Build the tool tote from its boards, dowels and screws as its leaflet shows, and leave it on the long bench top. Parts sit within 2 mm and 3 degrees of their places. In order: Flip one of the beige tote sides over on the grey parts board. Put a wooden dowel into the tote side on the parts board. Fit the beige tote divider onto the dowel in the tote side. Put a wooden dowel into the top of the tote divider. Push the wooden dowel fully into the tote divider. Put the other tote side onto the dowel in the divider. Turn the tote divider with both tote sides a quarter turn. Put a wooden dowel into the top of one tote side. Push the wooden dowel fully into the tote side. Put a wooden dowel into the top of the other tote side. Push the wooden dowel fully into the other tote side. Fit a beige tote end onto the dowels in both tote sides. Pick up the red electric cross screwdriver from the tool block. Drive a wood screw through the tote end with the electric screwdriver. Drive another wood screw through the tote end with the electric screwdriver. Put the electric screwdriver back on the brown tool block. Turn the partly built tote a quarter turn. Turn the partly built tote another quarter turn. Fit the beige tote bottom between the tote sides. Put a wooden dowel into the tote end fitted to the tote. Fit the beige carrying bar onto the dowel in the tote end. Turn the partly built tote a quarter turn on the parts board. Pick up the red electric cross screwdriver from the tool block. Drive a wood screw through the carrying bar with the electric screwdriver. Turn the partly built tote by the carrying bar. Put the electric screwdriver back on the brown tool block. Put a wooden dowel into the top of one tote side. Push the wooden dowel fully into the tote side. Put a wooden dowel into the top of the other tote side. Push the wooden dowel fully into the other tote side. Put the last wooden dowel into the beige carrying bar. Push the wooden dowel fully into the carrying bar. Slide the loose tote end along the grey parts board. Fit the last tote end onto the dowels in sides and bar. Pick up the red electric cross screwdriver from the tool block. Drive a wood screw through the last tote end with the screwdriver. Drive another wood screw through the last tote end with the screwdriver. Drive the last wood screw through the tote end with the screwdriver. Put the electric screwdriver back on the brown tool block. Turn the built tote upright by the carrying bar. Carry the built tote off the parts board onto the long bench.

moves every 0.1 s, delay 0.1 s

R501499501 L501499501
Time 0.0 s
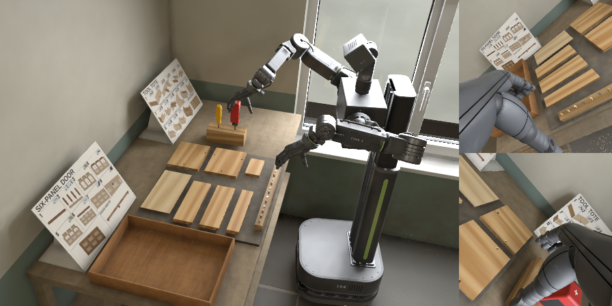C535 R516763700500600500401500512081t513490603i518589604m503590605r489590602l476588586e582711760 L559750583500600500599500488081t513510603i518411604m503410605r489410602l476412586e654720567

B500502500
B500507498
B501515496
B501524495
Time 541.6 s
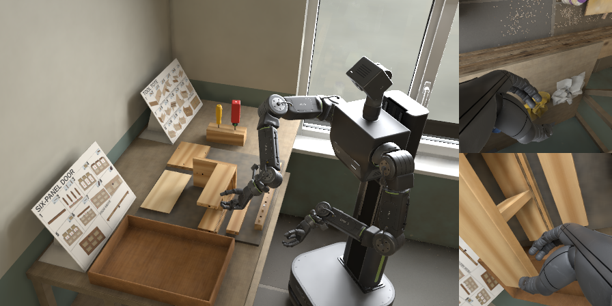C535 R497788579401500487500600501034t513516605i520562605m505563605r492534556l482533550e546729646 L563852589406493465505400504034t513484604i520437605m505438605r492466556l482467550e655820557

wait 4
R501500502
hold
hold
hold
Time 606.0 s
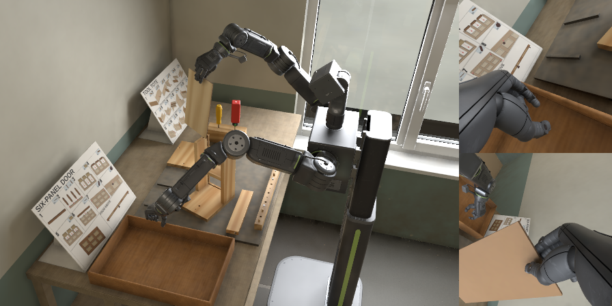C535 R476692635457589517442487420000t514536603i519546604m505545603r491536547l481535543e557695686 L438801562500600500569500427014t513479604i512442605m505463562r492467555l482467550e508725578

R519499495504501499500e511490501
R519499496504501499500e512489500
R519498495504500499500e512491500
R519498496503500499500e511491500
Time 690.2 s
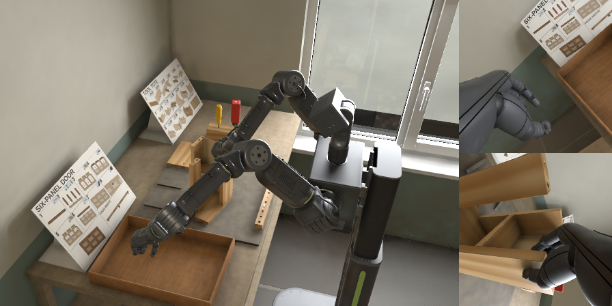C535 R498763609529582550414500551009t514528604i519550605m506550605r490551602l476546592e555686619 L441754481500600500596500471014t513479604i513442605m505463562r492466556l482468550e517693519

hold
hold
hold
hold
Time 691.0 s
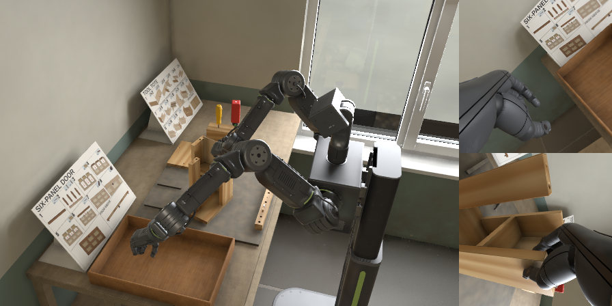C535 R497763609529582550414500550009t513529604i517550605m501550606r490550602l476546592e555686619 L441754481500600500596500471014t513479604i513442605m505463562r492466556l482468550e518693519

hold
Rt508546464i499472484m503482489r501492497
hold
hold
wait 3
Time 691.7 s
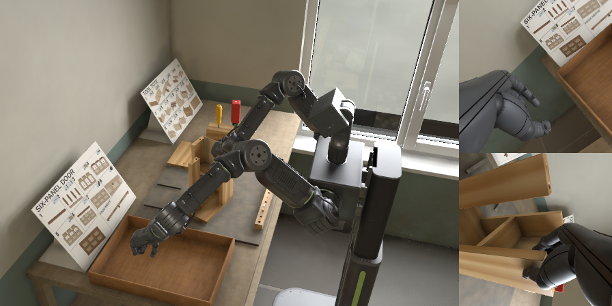C535 R498763609529582550414500551009t514529604i518550605m503550605r490550602l476546592e555686619 L441754481500600500596500471014t513479604i513442605m505463562r492466556l482468550e517693519

hold
hold
hold
hold
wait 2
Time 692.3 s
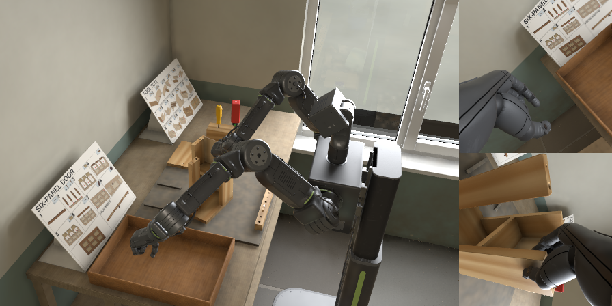C535 R498763609529582550414500551009t514529604i518550605m503550605r490550602l476546592e555686619 L441754481500600500596500471014t513479604i513442605m505463562r492466556l482468550e517693519

hold
hold
hold
hold
hold
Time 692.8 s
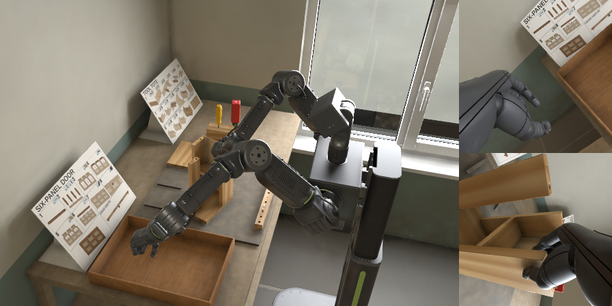C535 R498763609529582550414500551009t514529604i518550605m503550605r490550602l476546592e555686619 L441754481500600500596500471014t513479604i513442605m505463562r492466556l482468550e517693519

hold
hold
Rt507546465
hold
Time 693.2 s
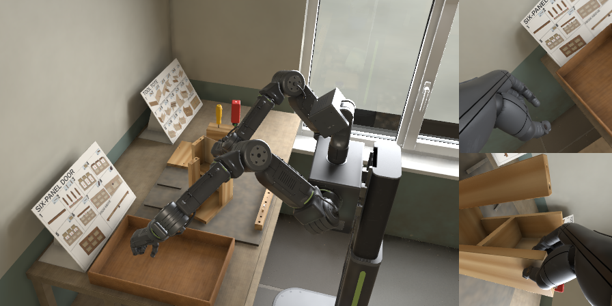C535 R498763609529582550414500551009t514529604i518550605m503550605r490550602l476546592e555686619 L441754481500600500596500471014t513479604i513442605m505463562r492466556l482468550e517693519

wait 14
Rt506546466m501481489
hold
hold
hold
hold
R502500501
R502500502500500501500
R503500503499500501500
R506499507497500502500e506495506
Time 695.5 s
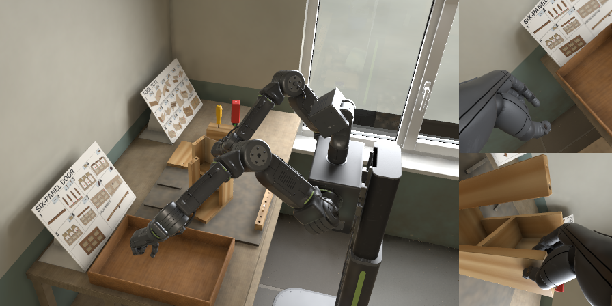C535 R498763609529582549414500551009t514529604i518550605m504550605r490550602l476546592e555686619 L441754481500600500596500471014t513479604i513442605m505463562r492466556l482468550e517693519

R510499513495500504500e513492513
R515497522491500506500e521488524
R519496529489500508500e526489538
R522497533487501509500e529493551
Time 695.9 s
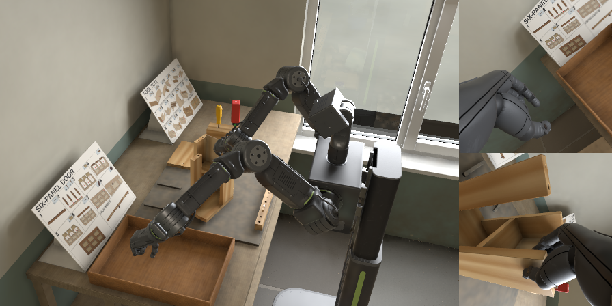C535 R500762613525586544414499550009t513529604i518550605m504550605r490550602l476546592e559684623 L441754481500600500596500471014t513479604i513442605m505463562r492466556l482468550e517693519

R523499535486501509500e530501560
R523501535485501509500e533506561
R523503534485500509500e536510560
R523505534486500509500e537520563
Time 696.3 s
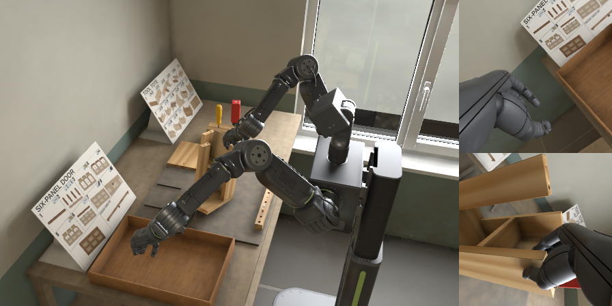C535 R507761624515595528414498551009t513529604i518550605m504550605r490550602l476546592e570682641 L441754481500600500596500471014t513479604i513442605m505463562r492466556l482468550e517693519

R523507534486500509500e537533569
R522509534486500510500e538547573
R522511534485501510500e540557570
R522513533485501510500e544564562
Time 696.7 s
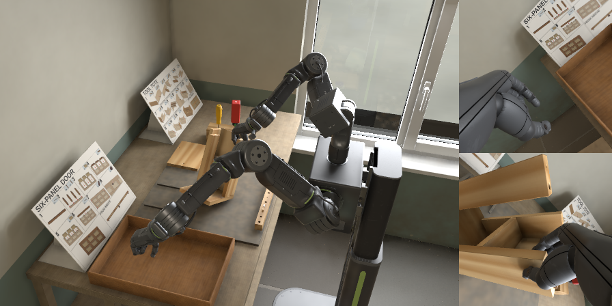C535 R515763634504599512414497551009t513528604i518550605m504550605r490550602l476546592e583692664 L441754481500600500596500471014t513479604i513442605m505463562r492466556l482468550e517693519

R521514531486501509500e547572554
R519515529487500509500e547576543
R517515526488500508500e545575532
R514512520491500506500e535562520
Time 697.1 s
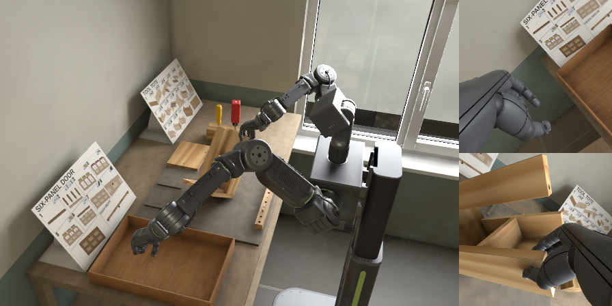C535 R521767644492600495414496551009t513528604i518550605m504550605r490550602l476546592e599715684 L441754481500600500596500471014t513479604i513442605m505463562r492466556l482468550e517694519

R510509514494501504500
R505505507497501502500
hold
hold
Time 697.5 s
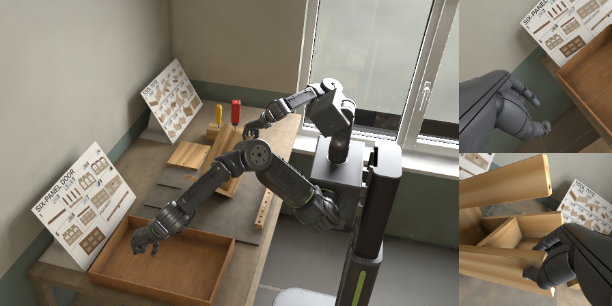C535 R524770649487598487415496552009t513528604i518550605m504550605r490550602l476546592e610732689 L441753481500600500596500471014t513479604i513442605m505463562r492466556l482468550e517693519

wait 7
Rt505545466m501481488
hold
hold
hold
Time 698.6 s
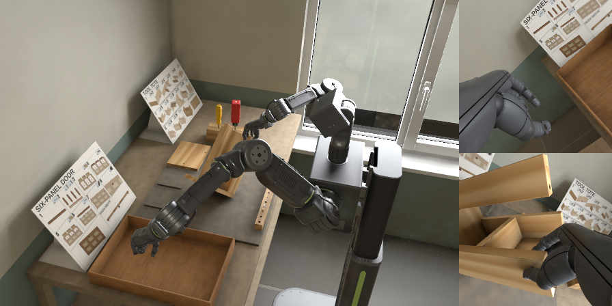C535 R524770648487598487415496552009t513528604i518550605m502550605r490550602l476546592e610733689 L441754481500600500596500471014t513479604i513442605m505463562r492466556l482468550e517693519

R503503503498500502500
R506506508496500503500
R511513515492500506500
R515519522488500508500e544560493
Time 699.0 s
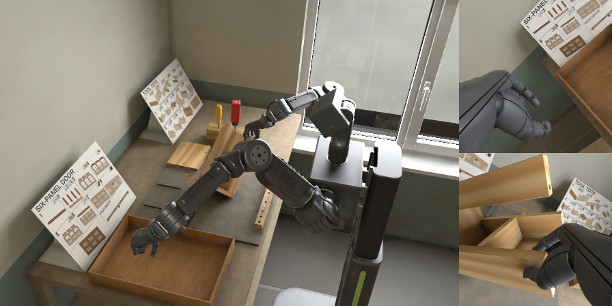C535 R525772650485598484415495552009t513528604i518550605m502550605r490550602l476546592e612736689 L441754481500600500596500471014t513479604i513442605m505463562r492466556l482468550e517693519

R518525526485500510500e556565484
R520530530484501511500e560559474
R520534530483501511500e558553467
R519536528483501511500e551545464
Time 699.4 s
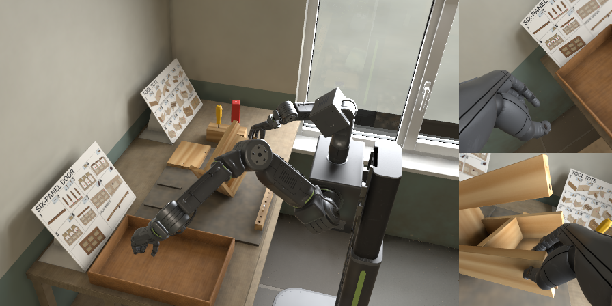C535 R531780658474591468415495553009t512528604i518550605m502550605r490550602l476546592e629757685 L442753482500600500596500471014t513479604i513442605m505463562r492466556l482468550e517693519

R517537524483500511500e542537465
R516537522483500511500e533529468
R513534519485500510500e525524473
R511530516487501509500
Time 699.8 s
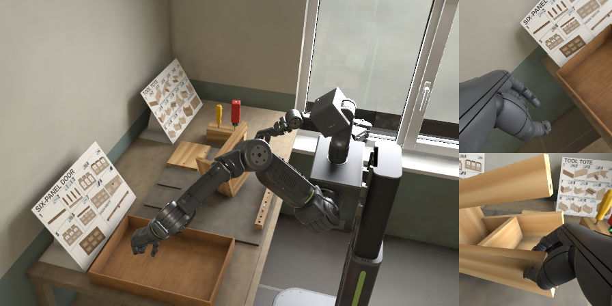C535 R536793666463578449415495553009t512528604i518550605m502550605r490550602l476546592e645771672 L441754481500600500596500471014t513479604i513442605m505463562r492466556l482468550e517693519

R508525511489501508500
R507521509491501506500
R506518507492501505500
R505517506493501505500
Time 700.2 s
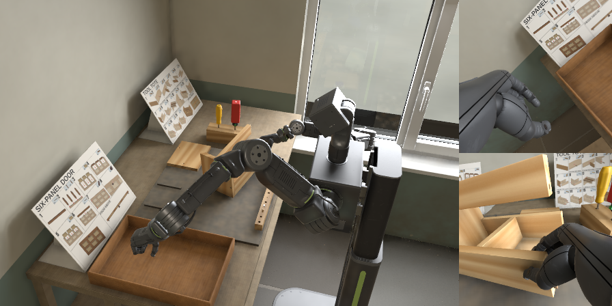C535 R538801670456567440416494554009t512528604i518550605m502550605r490550602l476546592e650777666 L441754481500600500596500471014t513479604i513442605m505463562r492466556l482468550e517693519

R505516505493500504500t507546467i499472483m502480488
R505514505494500504500
R504511503496500503500
R503507502497501502500
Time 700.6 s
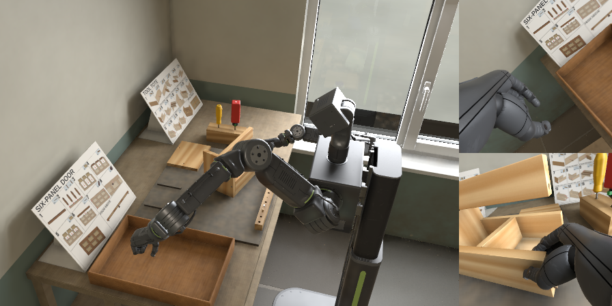C535 R539807672453559435417494555009t513528604i517550605m504550605r490550602l476546592e650782662 L441754481500600500596500471014t513479604i513442605m505463562r492466556l482468550e517693519

R503503501
hold
R502499500500500500500
hold
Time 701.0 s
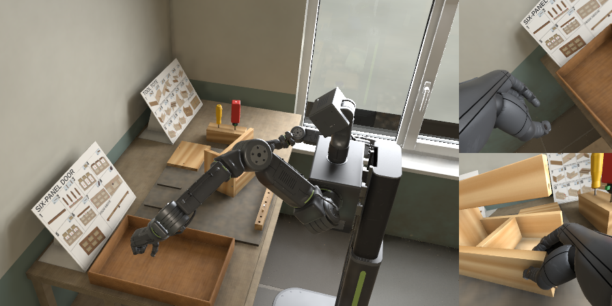C535 R540809672452557434417494556009t513528604i517550605m504550605r490550602l476546592e650784661 L441754481500600500596500471014t513479604i513442605m505463562r492466556l482468550e517693519

hold
hold
Rt504538478i500478489m500485492r501494498
Rt500514495i500492497m500495497r500498499
Rt500499500i501500500m502500500r500501500l500501500
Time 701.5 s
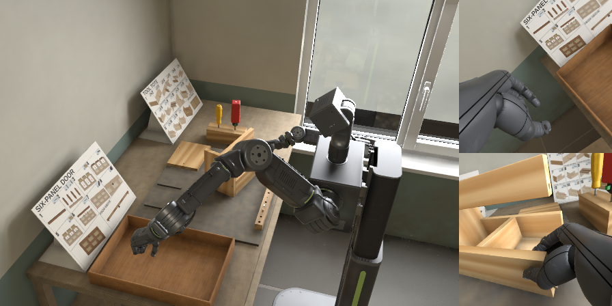C535 R540809672452557434417494555009t512528604i517550605m502550605r490550602l476546592e650784661 L441754481500600500596500471014t513479604i513442605m505463562r492466556l482468550e517693519

R501500500t501499500i501501500m503501500l500502500
Rt500499500i500502500m501502500r500502500l500503500
Rt500499500i500502500m500502500r500503500l500503500
Rt500495499i500506500m501505500r500506500l500507500
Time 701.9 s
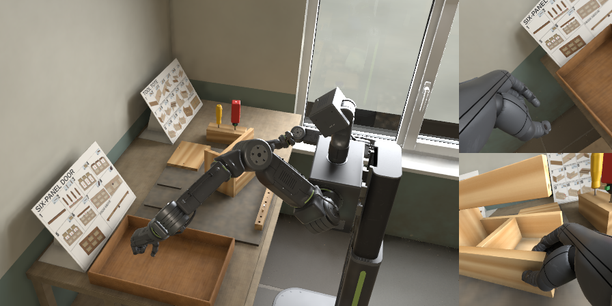C535 R540809672452557434417494555015t513525605i517552605m503552605r490551602l476548592e650784661 L441754481500600500596500471014t513479604i513442605m505463562r492466556l482468550e517693519

Rt500489499i500511500m500510500r500510500l500513500
Rt500491500r500509500
Rt500495500i500504500l500509500
Rl501505500
